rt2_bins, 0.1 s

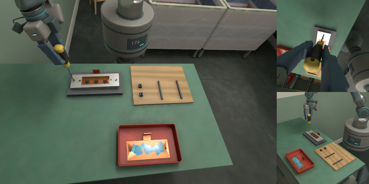R 347 -451 180, 18 14 -97, -88 47 -9, 30. Base. Camera 818 -426 604, -41 33 -85, 47 88 11

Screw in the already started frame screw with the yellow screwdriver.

0 130 130 128 128 128 84 193 128 128 128
